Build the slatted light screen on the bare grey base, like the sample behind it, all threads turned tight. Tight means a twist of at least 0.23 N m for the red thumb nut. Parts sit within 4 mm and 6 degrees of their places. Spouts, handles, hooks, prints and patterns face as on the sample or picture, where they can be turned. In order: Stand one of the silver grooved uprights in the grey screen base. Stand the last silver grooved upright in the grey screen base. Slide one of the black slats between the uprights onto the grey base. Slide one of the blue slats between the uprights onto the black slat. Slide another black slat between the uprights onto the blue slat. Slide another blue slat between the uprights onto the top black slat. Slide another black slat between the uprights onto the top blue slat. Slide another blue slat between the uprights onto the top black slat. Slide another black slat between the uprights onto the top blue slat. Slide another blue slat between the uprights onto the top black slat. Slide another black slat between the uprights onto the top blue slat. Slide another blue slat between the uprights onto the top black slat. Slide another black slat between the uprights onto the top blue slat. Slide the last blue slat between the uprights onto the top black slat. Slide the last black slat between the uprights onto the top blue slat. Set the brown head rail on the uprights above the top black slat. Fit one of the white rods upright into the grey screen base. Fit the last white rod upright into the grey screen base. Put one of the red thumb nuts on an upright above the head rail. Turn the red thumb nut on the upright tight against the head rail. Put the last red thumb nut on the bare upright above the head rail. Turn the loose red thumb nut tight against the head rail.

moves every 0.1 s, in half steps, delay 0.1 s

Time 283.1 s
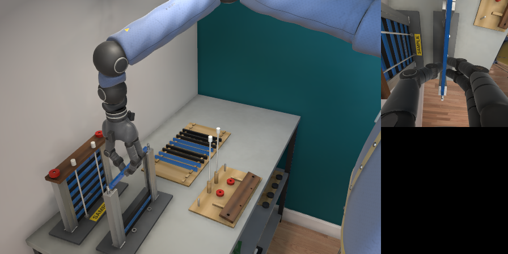C531 R441660457501600501592499461003t500487676i515512677m485512677e523534513

R502512498
R502520498
R502530498
R501552496e489534494
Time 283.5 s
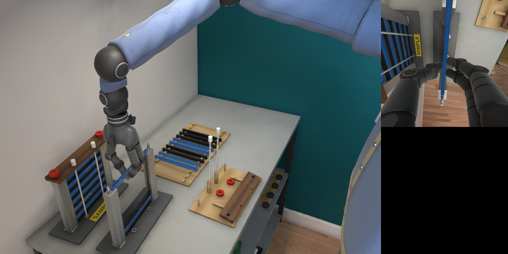C531 R441663457501600501592500461003t500487676i515512677m485512677e522536512

R501574496e484550491
R501592496e484560491
R502598498
R502598498
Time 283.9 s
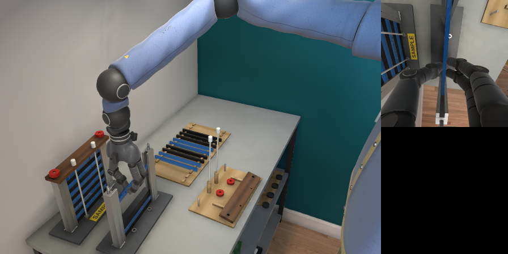C531 R440681457501600501592499461003t500487676i515512677m485512677e520545511

R502592498
R502576498
R502556498
R501536496
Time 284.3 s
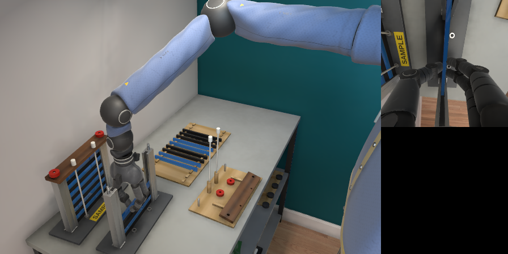C531 R441700457501600501592499461003t500487676i515512677m485512677e517558509

R501522496
R502510498
hold
hold
